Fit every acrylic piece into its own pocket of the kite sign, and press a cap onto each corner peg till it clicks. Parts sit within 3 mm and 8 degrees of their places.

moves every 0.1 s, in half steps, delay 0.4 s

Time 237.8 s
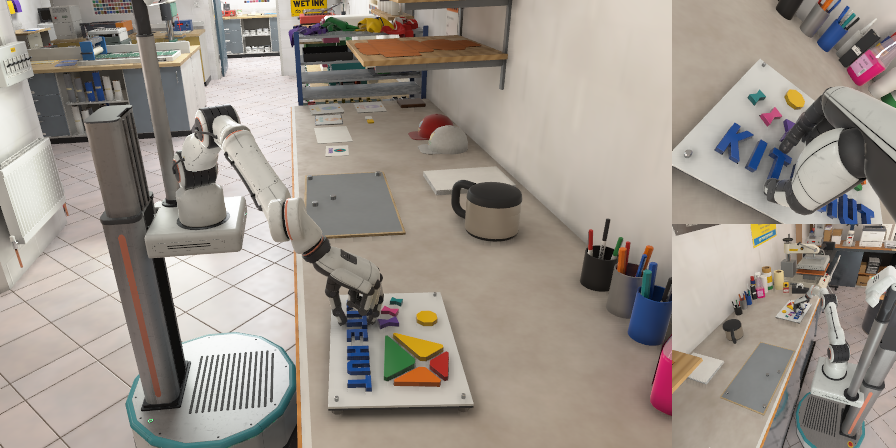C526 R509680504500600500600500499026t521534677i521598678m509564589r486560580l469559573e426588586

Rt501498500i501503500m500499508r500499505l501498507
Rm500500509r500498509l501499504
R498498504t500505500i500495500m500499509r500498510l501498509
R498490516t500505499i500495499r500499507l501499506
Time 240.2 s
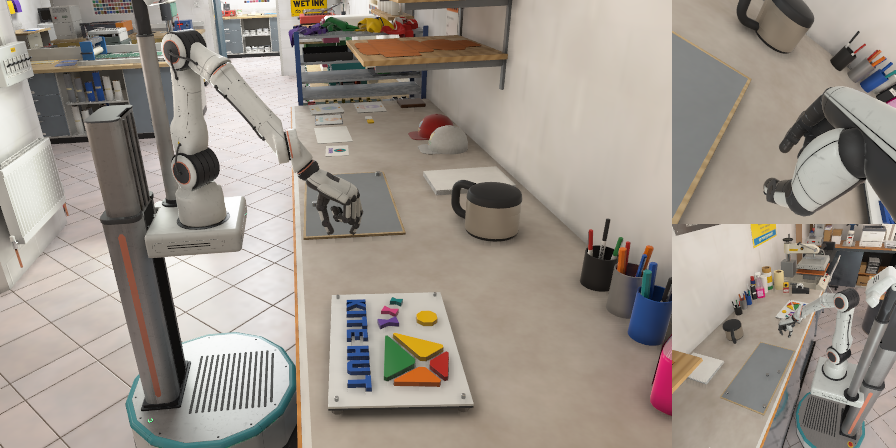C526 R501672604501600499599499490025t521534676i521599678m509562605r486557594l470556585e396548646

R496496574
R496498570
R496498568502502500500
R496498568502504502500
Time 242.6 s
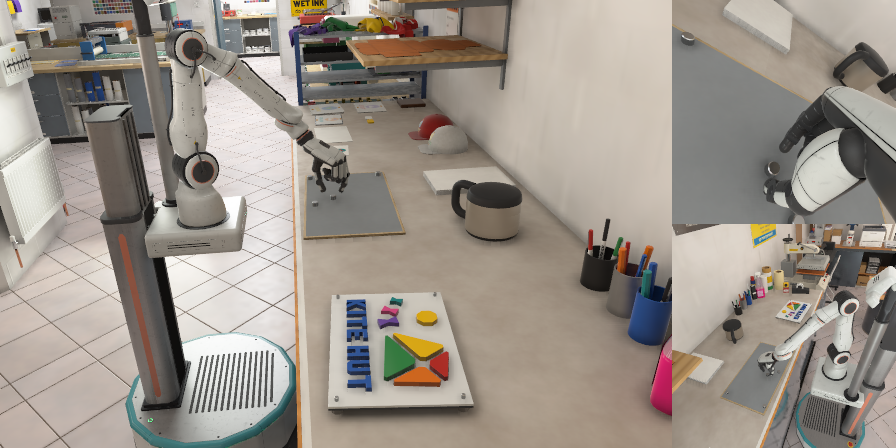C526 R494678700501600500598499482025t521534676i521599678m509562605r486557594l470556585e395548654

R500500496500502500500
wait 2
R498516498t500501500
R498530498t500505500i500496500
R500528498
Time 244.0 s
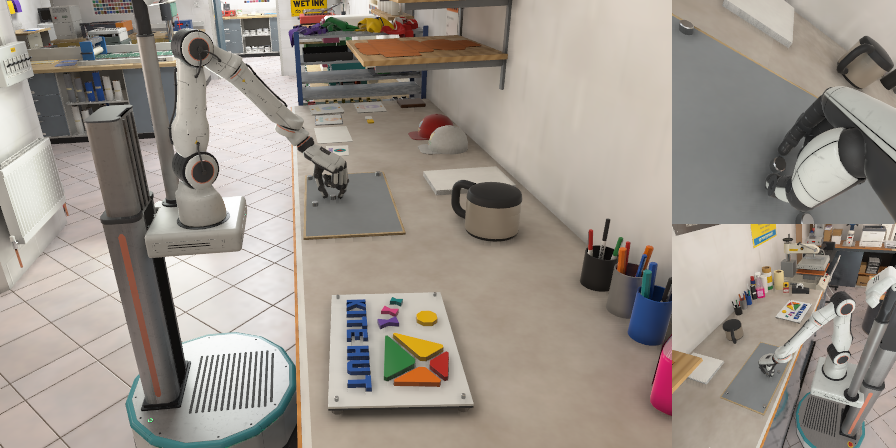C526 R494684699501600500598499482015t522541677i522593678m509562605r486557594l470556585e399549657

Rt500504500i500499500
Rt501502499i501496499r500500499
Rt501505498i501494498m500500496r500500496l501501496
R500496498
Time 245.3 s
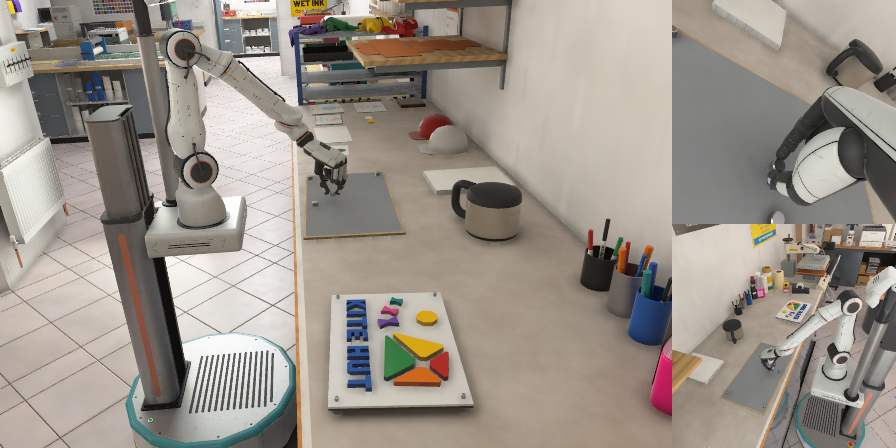C526 R495676689501600500599499483006t521546677i522585679m509563597r486558586l470558577e389548650

R502498412
R500498424498498498500
R500496430
R500498432496498500500
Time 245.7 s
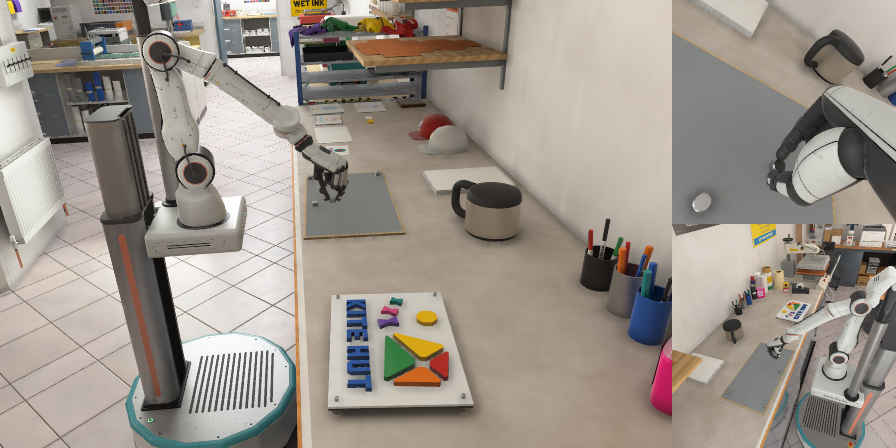C526 R495673667500600501599500486006t521546677i522585678m510563593r486559583l469558575e378549648

R500498432
R500500430
R500500430498498500500
R500500424
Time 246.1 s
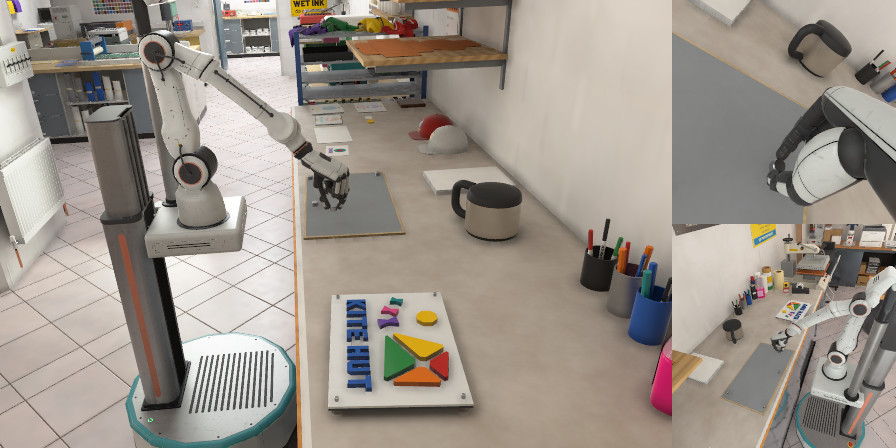C526 R495673650501600501599499488006t521546677i522585678m510563593r485560583l469558575e377549651

R500500420498498500500
R500502408498496500500
R502502390
R501502378498496500500
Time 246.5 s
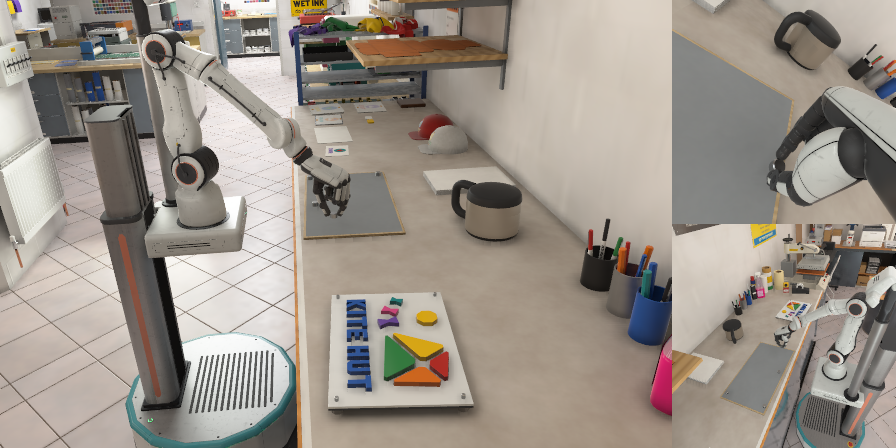C526 R496672636501600501599500488006t521546677i522585678m510563593r485560583l469558575e380549653

R501500372498496502500
R501500372496496502500
R501500372496496500500
R501500374
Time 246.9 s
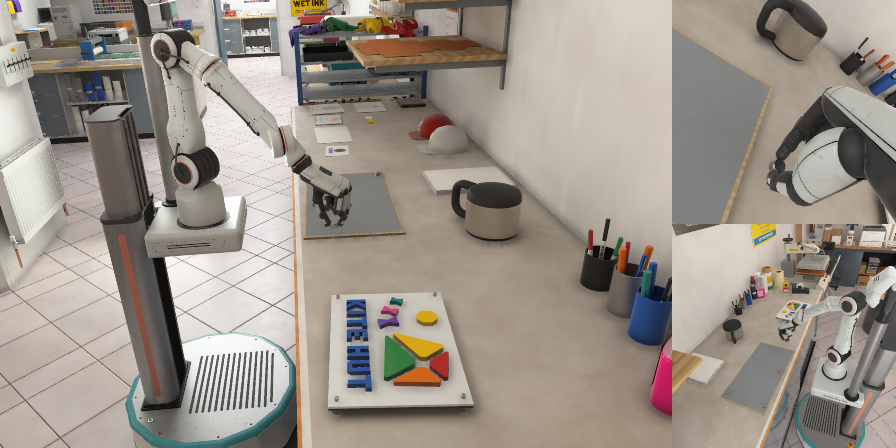C526 R496672614501600501600499491006t521546677i522585678m510563593r485560583l469558575e388548651

R503500372498498500500
R503500374498496500500
R501500376498496500500
R501500378
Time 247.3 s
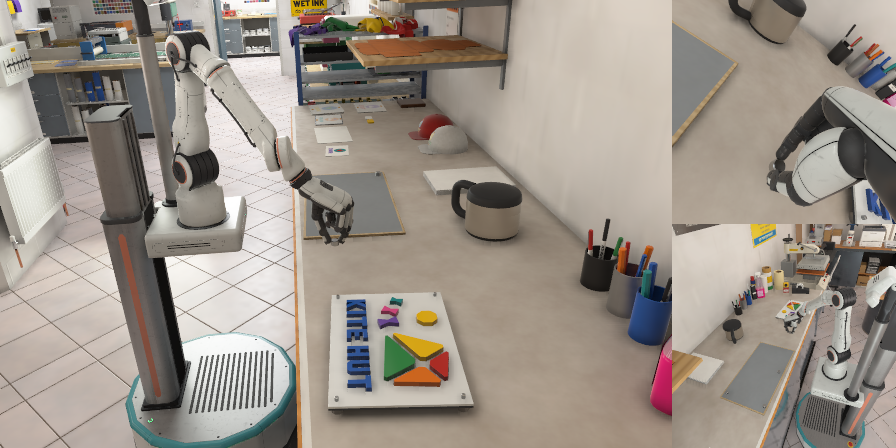C526 R497672586501600501600499495006t521546677i522585678m510563593r485560583l469558575e401549640

R501504382498498500500
R502508400
R500510420498498498500
R501510446t502507498i501495499l501500499
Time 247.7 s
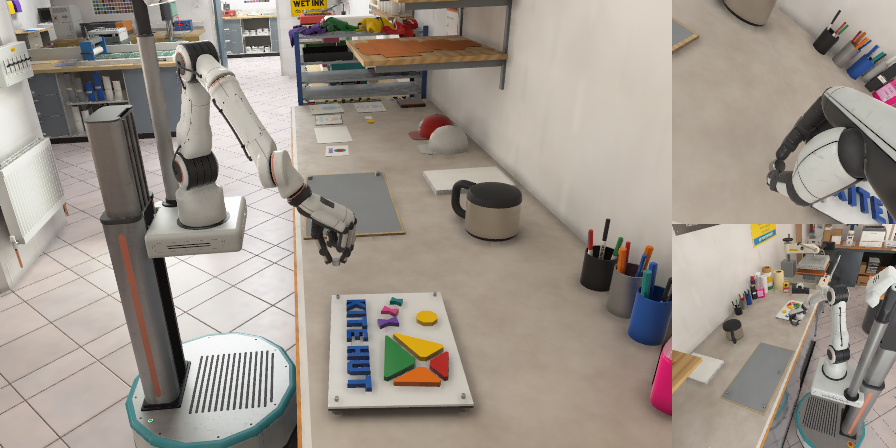C526 R498673559500600501600500498006t521546677i522585678m510563593r485560583l469558575e410555623

R499510468496500500500
R502506488
hold
hold
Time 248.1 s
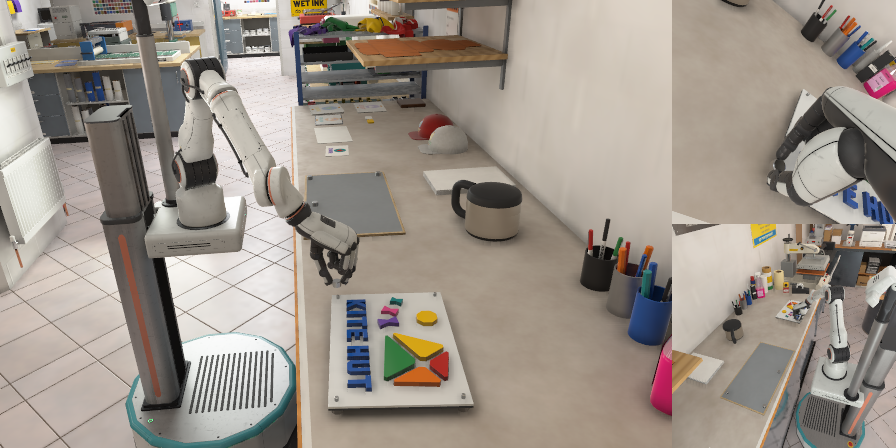C526 R498675536500600502600500500006t521546677i522585678m510563593r485560583l469558575e416563608

hold
hold
R498498504
R498498506
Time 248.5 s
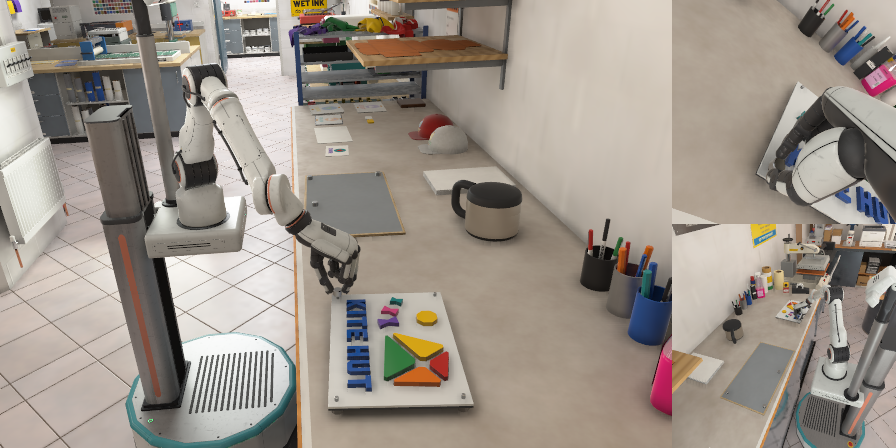C526 R498676531500600500600500500006t523547676i522586679m510563593r485560583l469559575e417566605

hold
hold
hold
Rt499505499
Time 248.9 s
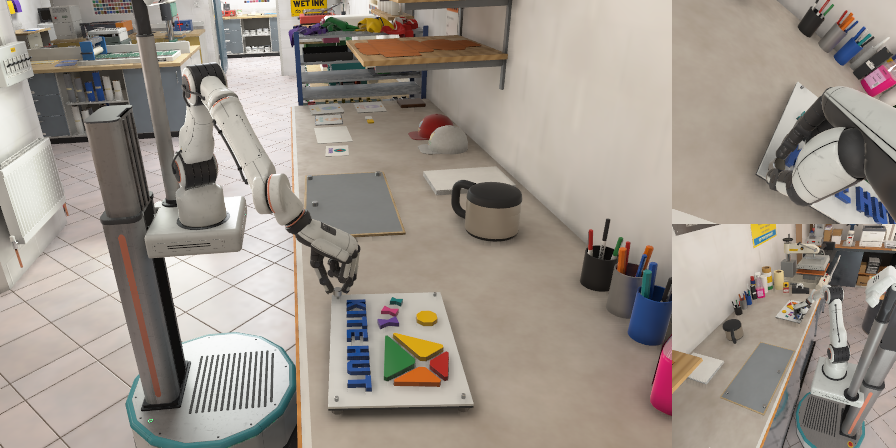C526 R498676532500600500600500499006t523547676i522586679m510563593r485560583l469559575e417565605

R500500504
R500500504500500498500
R500500502
R498502500
R498506502
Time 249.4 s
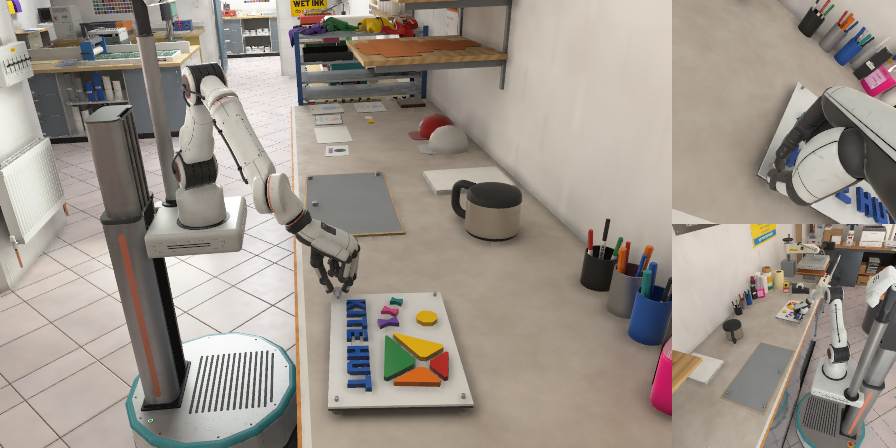C526 R498676532500600500600500500006t522547677i523586679m510563593r485560583l469559575e417565606

R498508502
R500506502
R500504502t501506498
R498502502
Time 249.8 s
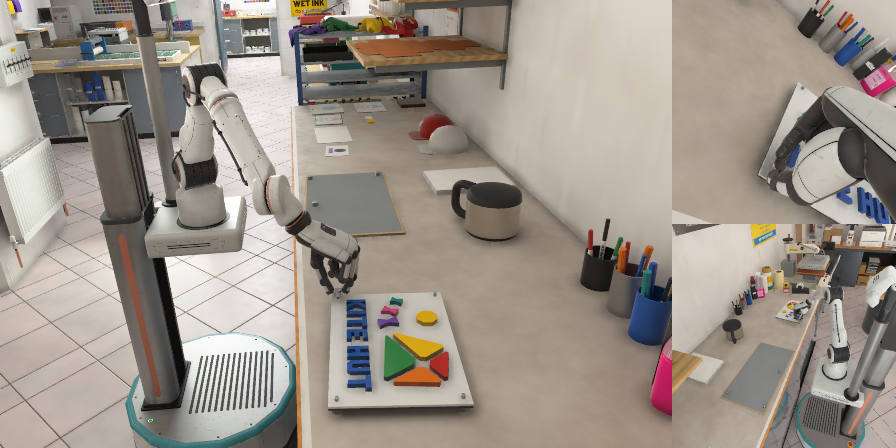C526 R498677532501600500600499500006t521547677i523585679m510563593r485560583l469559575e417565605

R498502502
hold
hold
Rt501505499i500495498
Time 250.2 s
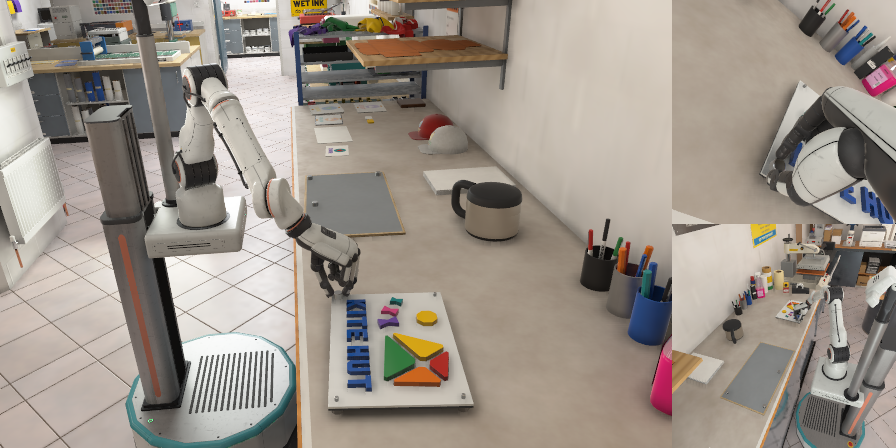C526 R498679532501600500600499500006t521547677i523585679m510563593r485560583l469559575e417566605

R500496502t500502500i500498500
R500494502t500499500i500501500l500500501
R498492502t500499500i500501500l500500501
R496486502t500498500i500502500l500500499
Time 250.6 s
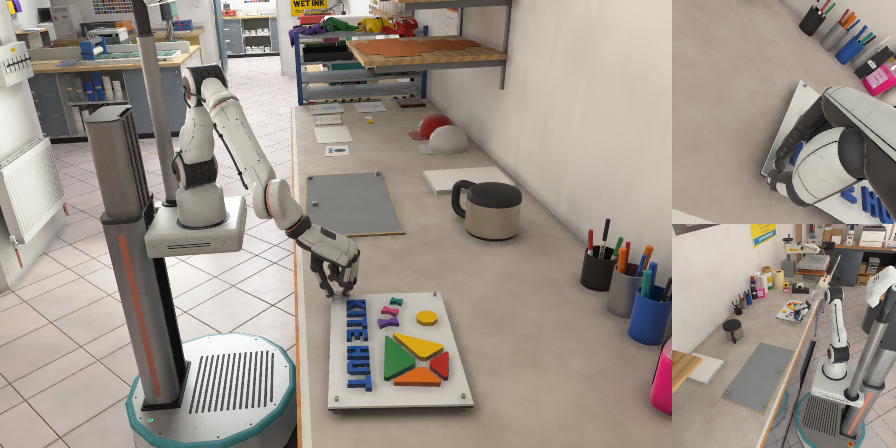C526 R498679532501600500600499500006t522547676i523585679m510563593r485560583l469559575e417566605

R490478502t500498500i500503500l501500499
R472478503t500495500i499506500m500500503r500499502l501499502
R456486503t500490500i499510500m500497505r501497505l500500504
R458496501t500491500i499510500m500497506r500497505l501498507
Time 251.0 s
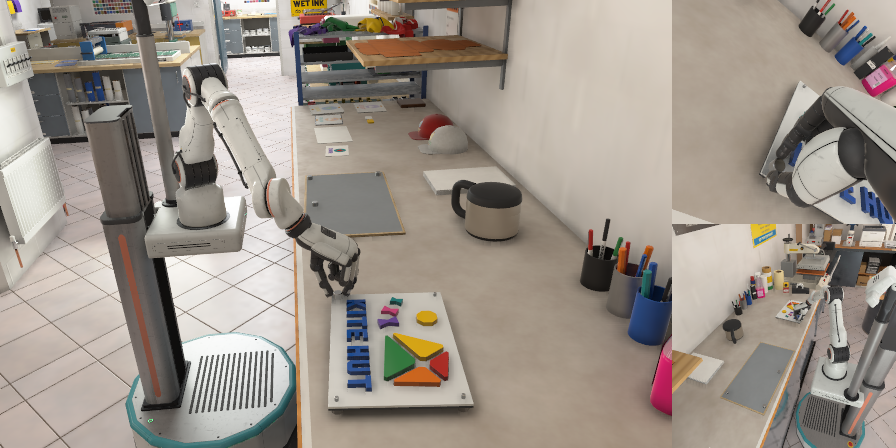C526 R498679532501600500600499500008t522545677i522587679m510563593r485560583l469559575e417566605

R474502503i500506499m499498506r500497505
R488510502i500502499m499500503r500500503l501498504
R496512502m500500503r500500503l500500502
R498514502m500501503l500500502
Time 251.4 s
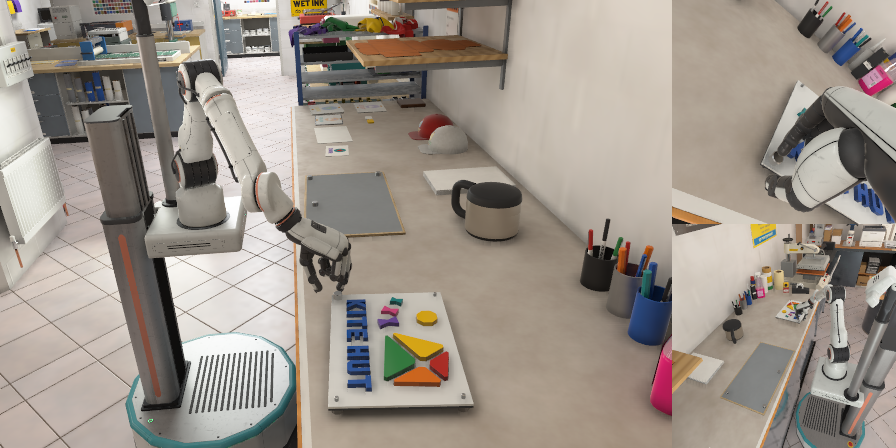C526 R492675532501600500600499499019t521537677i522595679m510561597r486557587l469558578e414563607

R498518502r500500502
R498520502i499501501m500501502r500501502
R498516502m500501502
R496504502m500501502
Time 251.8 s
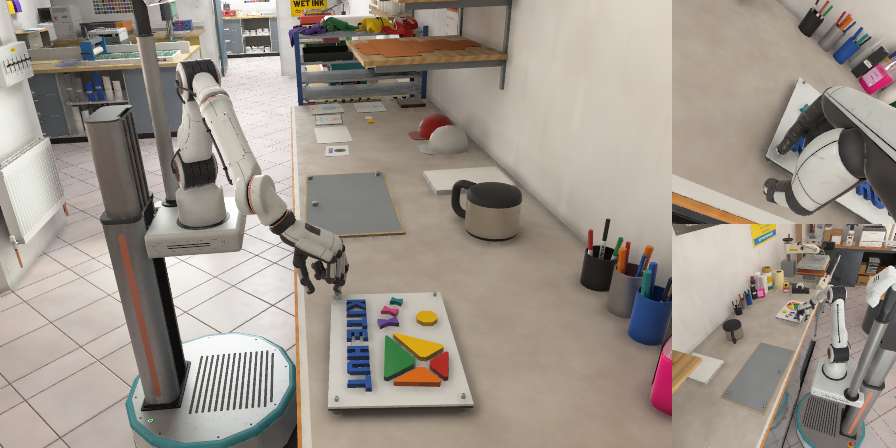C526 R490676532502600500600498499024t521534677i522599678m509560601r486556591l470556583e412563607

R496492502i499503501
R498490502
hold
Ri500499500
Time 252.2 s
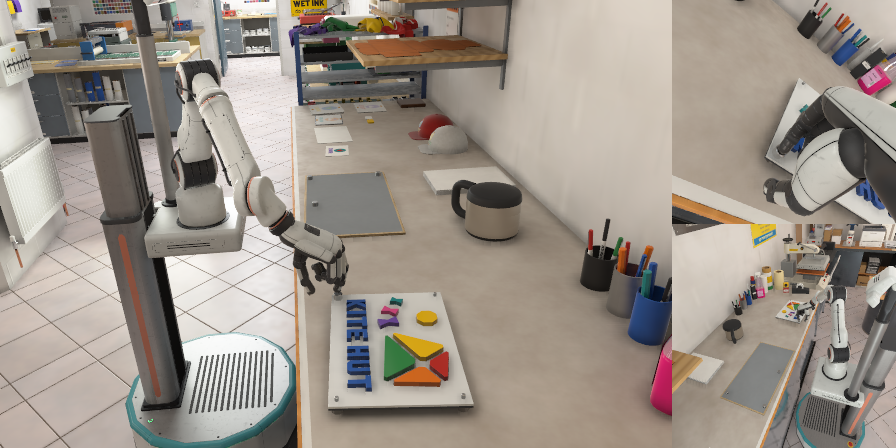C526 R490677532503600500600497500024t521534677i522598678m509561604r486557593l469556584e413563607

hold
R500496504
R504492516
R507488536
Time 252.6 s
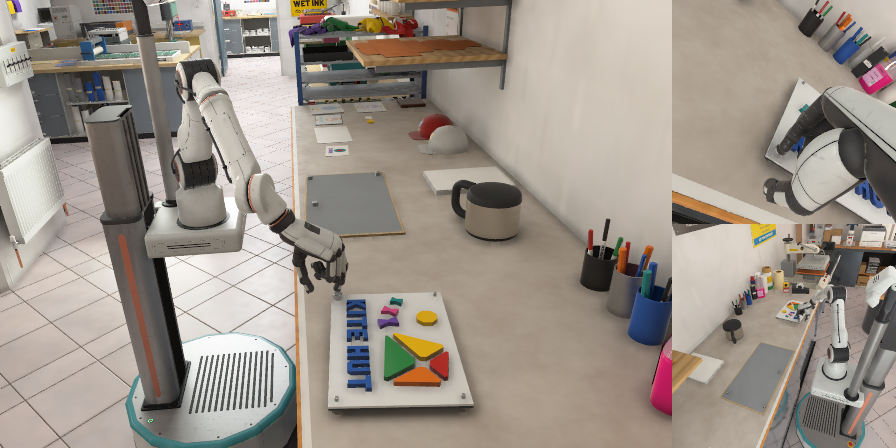C526 R490676532501600500600499500026t521534677i521601679m509561605r486557593l469556584e412563607

R514486570
R520488598500502500500
R527490617
R527494629500502500500
R527496629500502500500
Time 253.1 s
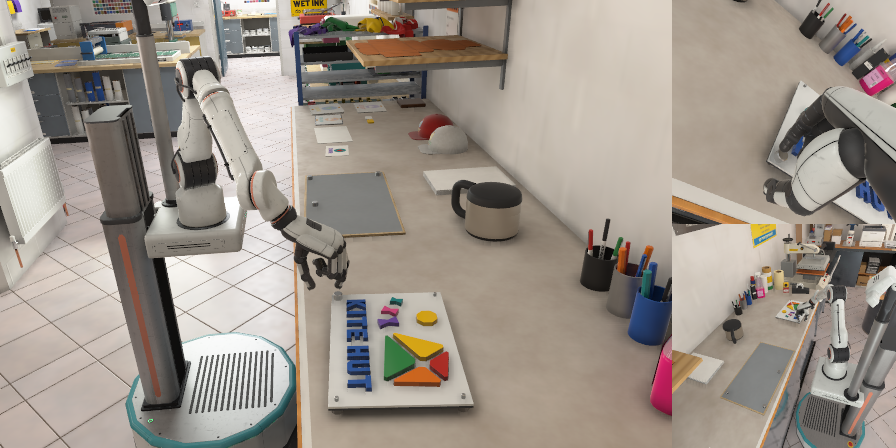C526 R491674536501600500600499499026t521534677i521600679m509561605r486557593l469556584e412561610

R527498633502502500500
R527498631502504500500
R527498631
R529498631502502500500
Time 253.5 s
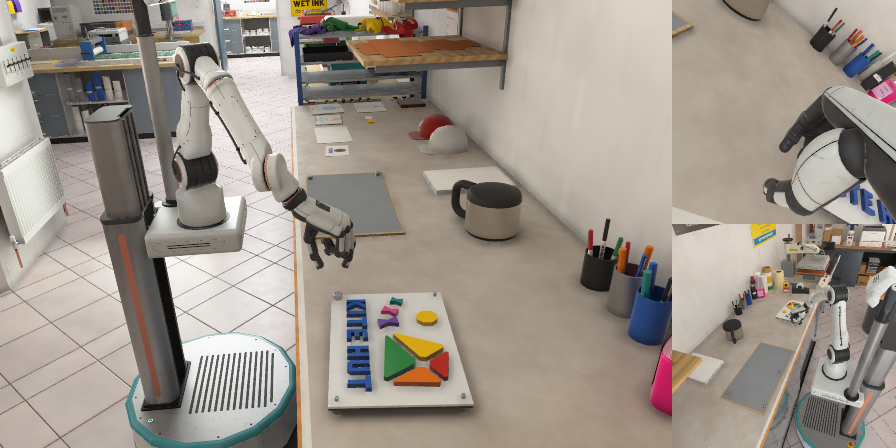C526 R496673559501600499600499498026t521534677i521600679m509561605r486557593l469556584e409554625

R529498629502502500500
R527498629502502500500
R527498627
R525498617502502498500
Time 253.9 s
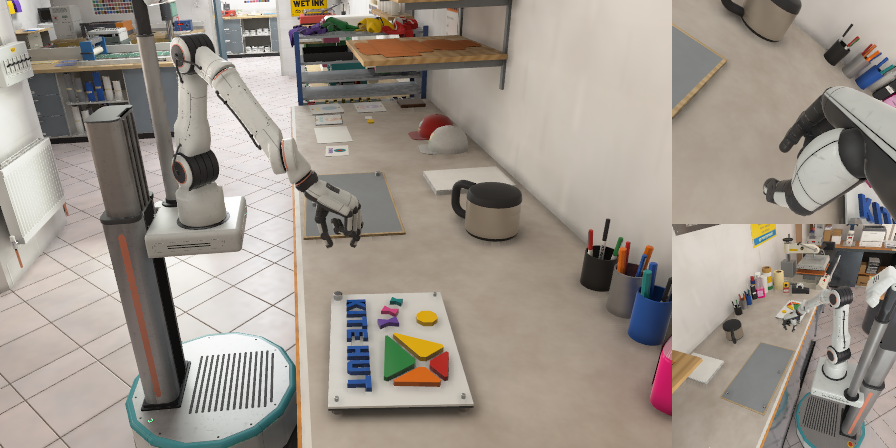C526 R502672588501600499600499495026t521534677i521600679m509561605r486557593l469556584e403550639

R522496600
R520498594504502498500
R520496586
R518496580
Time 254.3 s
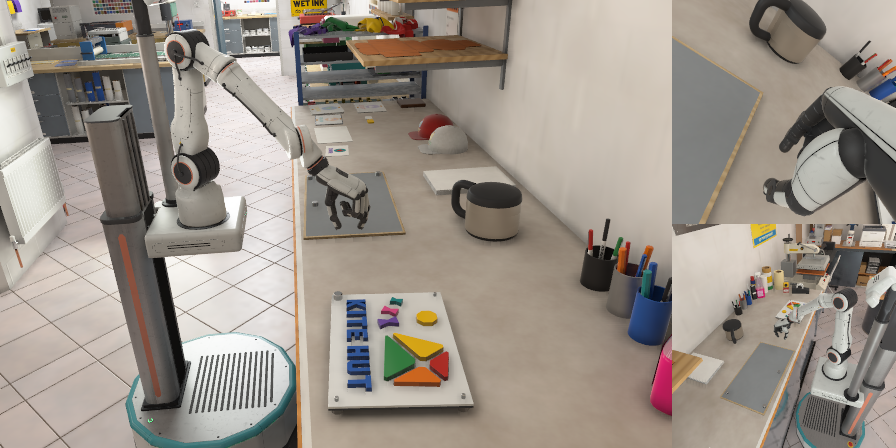C526 R508673616500600499600500493026t521534677i521600679m509561605r486557593l469556584e397548647

R516496578502502500500
R516498578
R518498582502502500500
R518500586
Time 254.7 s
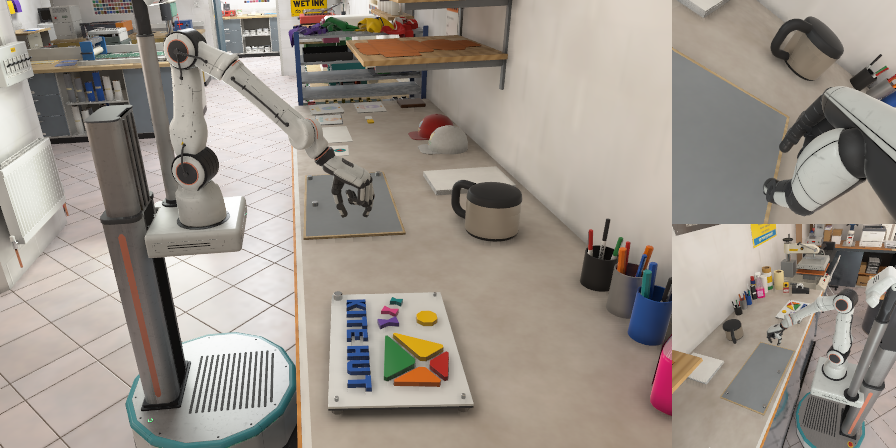C526 R512673636501600499600499492026t521534677i521600679m509561605r486557593l469556584e396548649

R518500594504502500500
R522500608
R525500621502504500500
R527500629
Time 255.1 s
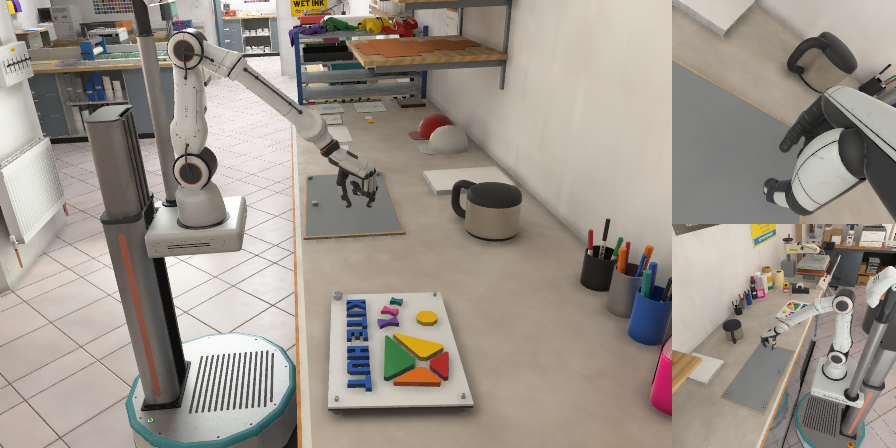C526 R516672652500600499600500491026t521534677i521600679m509561605r486557593l469556584e398548650

R527498629502502498500
R527500627502502500500
R527498627502502500500
R527498627502502500500
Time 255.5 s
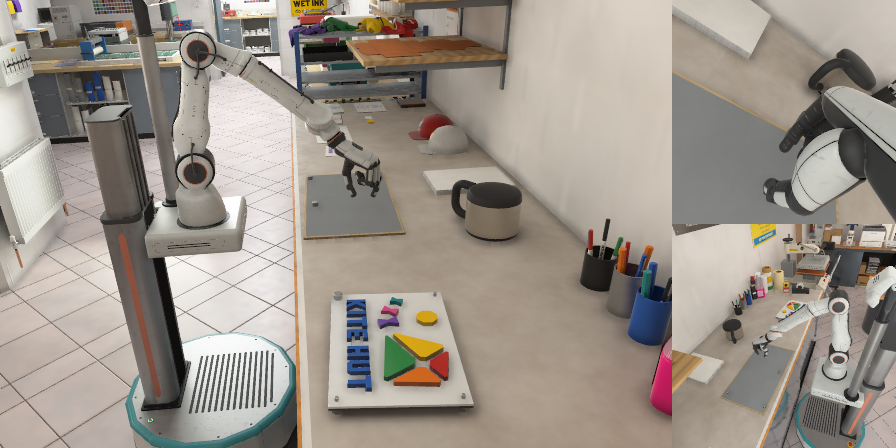C526 R521672675500600499599500488026t521534677i521600679m509561605r486557593l469556584e405550654

R525498625502502498500
R525500625502502498500
R527500625502502500500
R527504619502502500500
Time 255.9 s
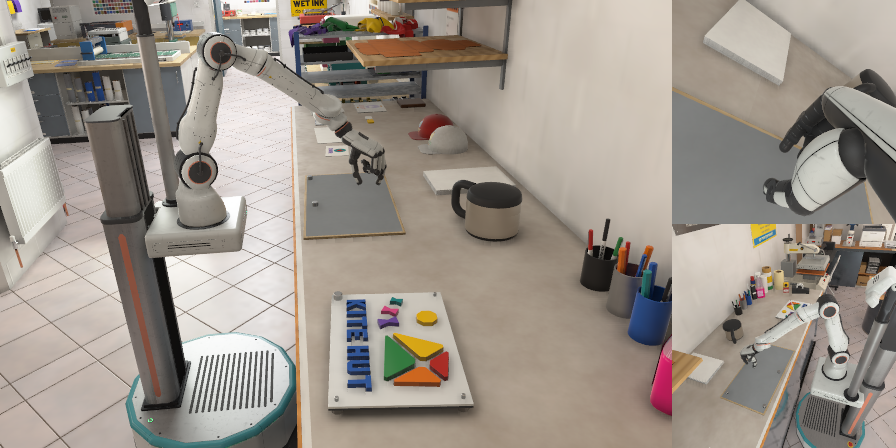C526 R528672704500600499599500486026t521534677i521600679m509561605r486557593l469556584e416553664

R525508615504502498500
R518514596504502498500
R514516572
R509516542502500498500
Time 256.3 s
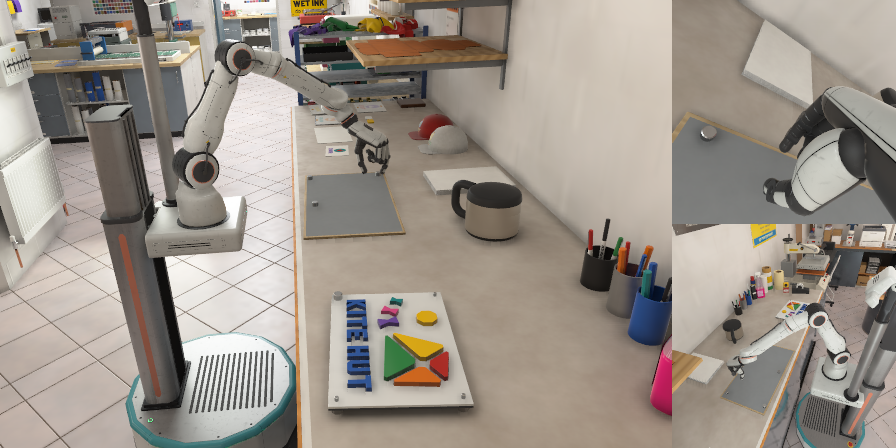C526 R534673732500600499599500484026t521534677i521600679m509561605r486557593l469556584e426561678

R504514520
R500508506
R500500500
hold
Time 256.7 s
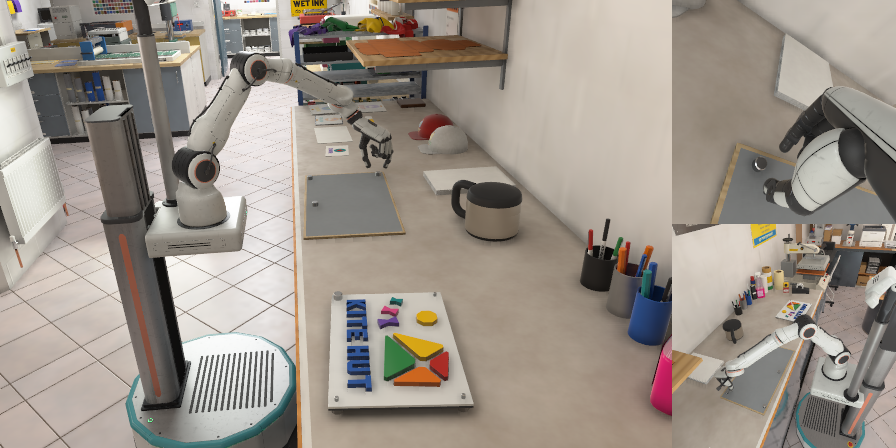C526 R538676753500600499598500482026t521534677i521600679m509561605r486557593l469556584e434571690

hold
hold
hold
R498496494
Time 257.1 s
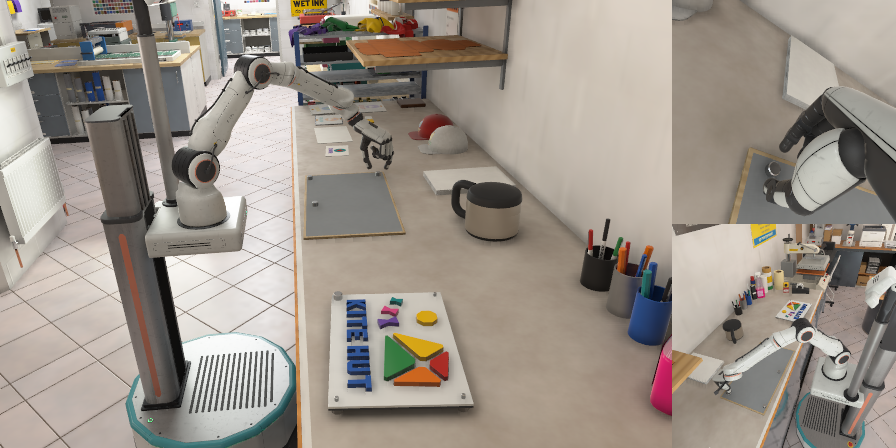C526 R539678756500600500598500482026t521534677i521600679m509561605r486557593l469556584e435573693

hold
R498496494
hold
hold
R498500498t500501500i500497499
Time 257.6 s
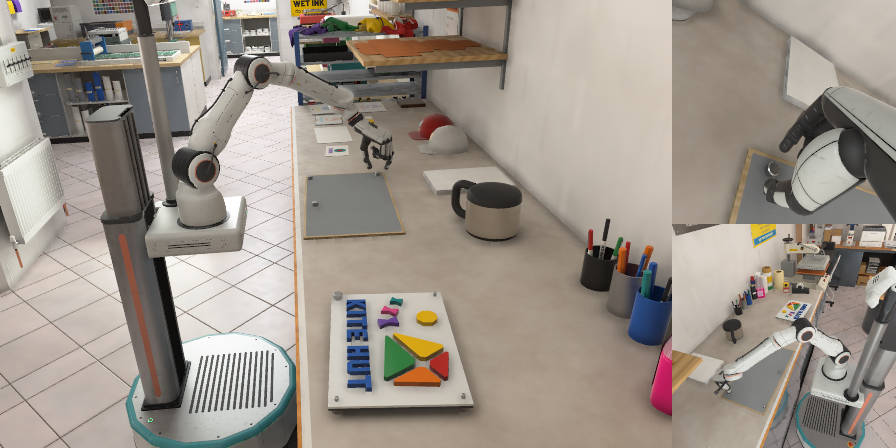C526 R539678756500600500598500482026t521534677i521600679m509561605r486557593l469556584e435573692

R498516498t500505500i500493499
R498530498
R498528496t500505500
R498512498t500504500i500496500
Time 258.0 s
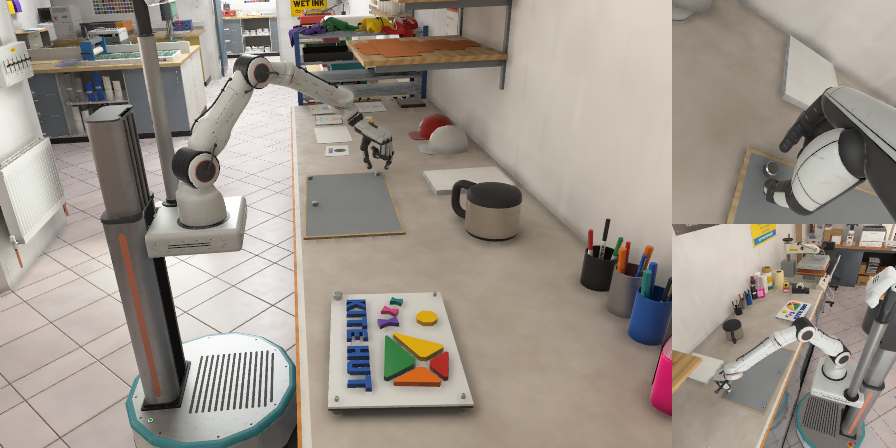C526 R539678756500600500598500482026t521534677i521600679m509561605r486557593l469556584e435573692

R498502498t500504500
R498498498t500504500i500496500
Rt500504500i500496500
Rt499504500i500496500
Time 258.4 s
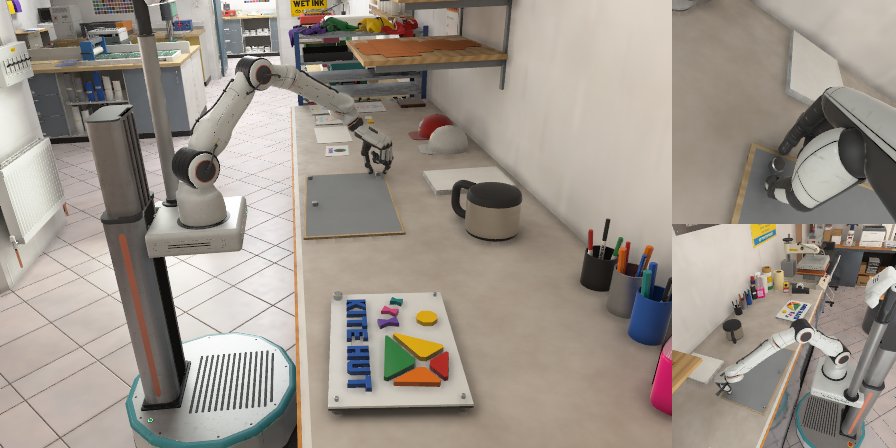C526 R539683755500600500598500482018t522539677i522594678m509561605r486557593l469556584e436574693

Rt499504500i500496500
Rt500505500i501496500
Rt500505500i499500500
Rt500503499i500497499
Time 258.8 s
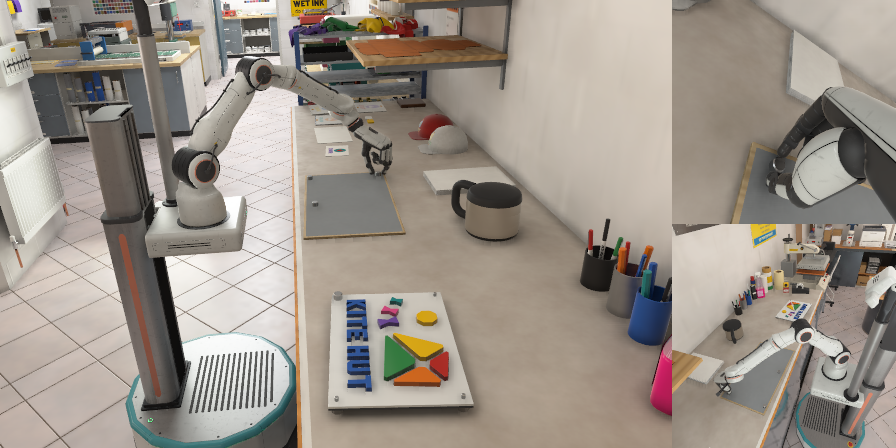C526 R539684755500600500598500482010t522544677i522590678m509561605r486557593l469556584e436575693

Rt501505498i501494498m500500496r500501496l501500497
Rr500500496
R498496496t501506499i501493499m500500495r500500496l501501496
R498482492m500500495r500500496l501501496
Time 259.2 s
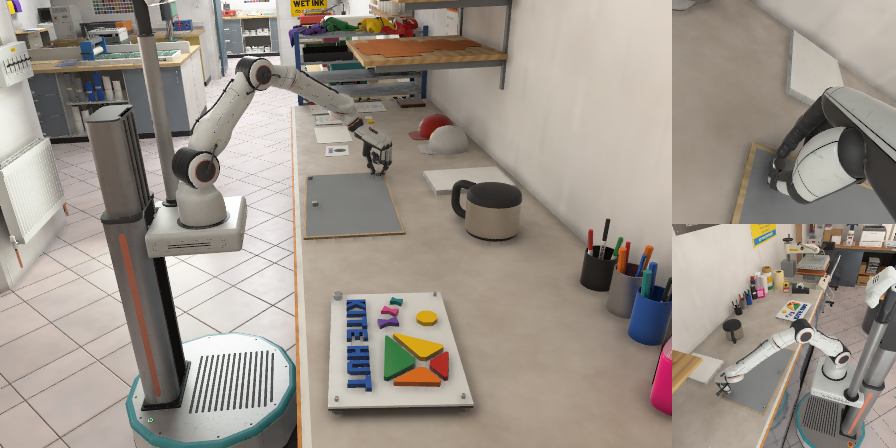C526 R539683755500600500598500482006t521547677i522587678m509562605r486557593l469556584e436575693

R500468480r500500496
R503454446500502500500t500506498m500500496r500501496l500501497
R506452410500504500500m500500496r500501497l500501497
R509460382500506500500
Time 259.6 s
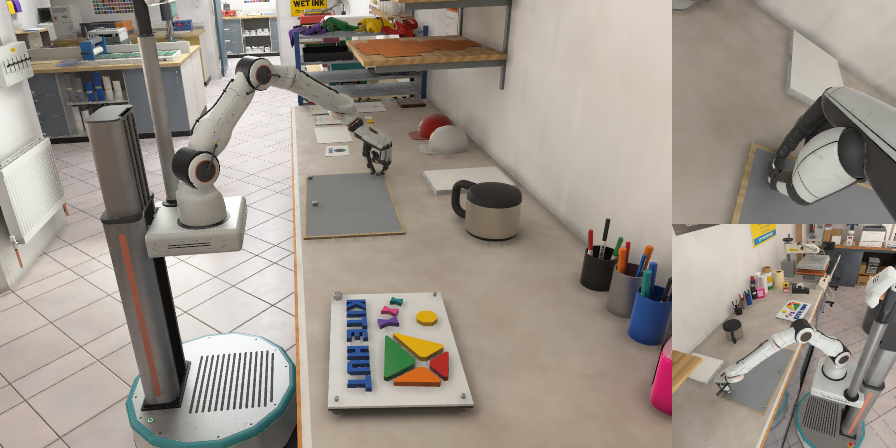C526 R539683755500600500598500482005t521547677i522586678m509562600r486557589l470557580e436574693

R509476370500506500500m500501497r499502498
R509488364500506502500
R509494366500506502500
R511496362498508500500
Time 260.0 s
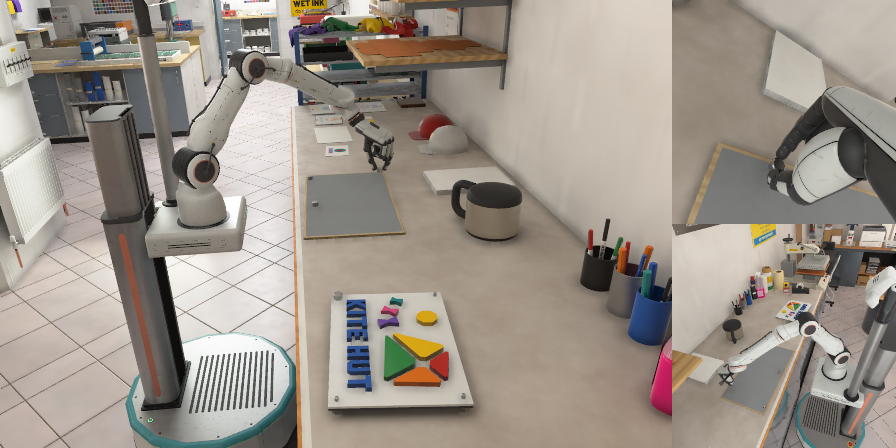C526 R540674742501600500598499480005t521547677i522586678m509562595r486558584l470558576e433568686

R509498364498508500500
R509498364498506500500
R509498362498506500500
R509496366498506500500
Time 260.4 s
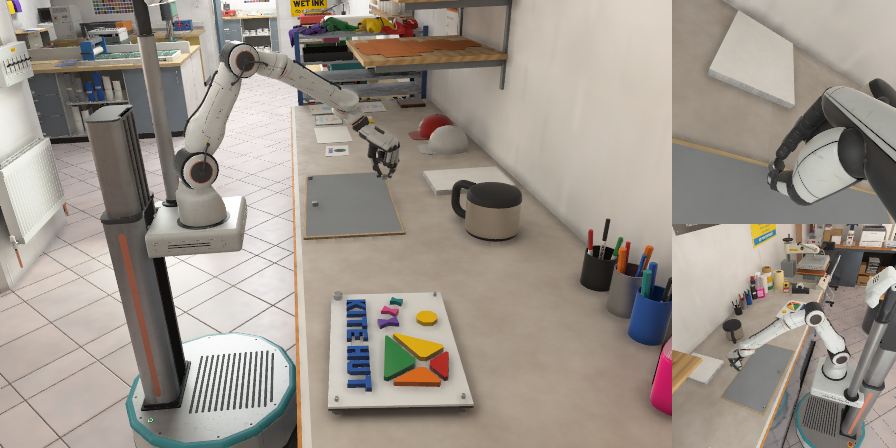C526 R543672713500600501597500476006t521547677i522586679m509563593r486559583l469558575e429560673

R509496364498506498500
R509498366500508498500
R509498366500508500500
R509496364498506500500
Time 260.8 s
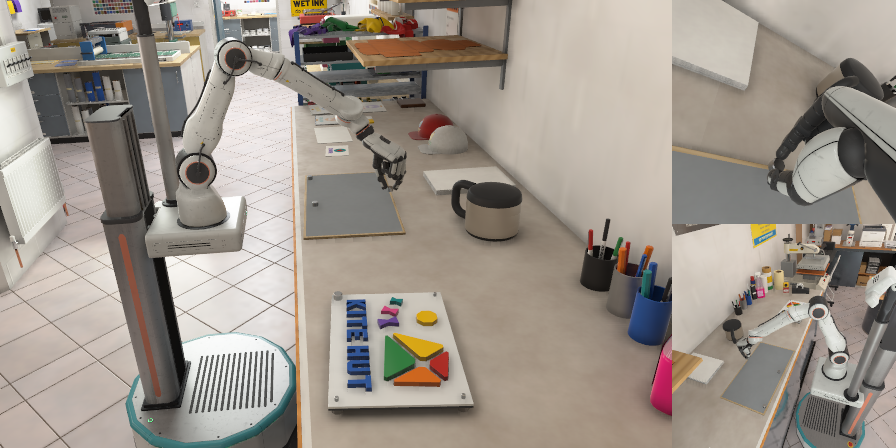C526 R545672687500600500596500472006t521547677i522586679m509563593r486559583l469558575e426557663

R509496366498506498500
R509496366498506498500
R509498366498506500500
R509496366498508500500
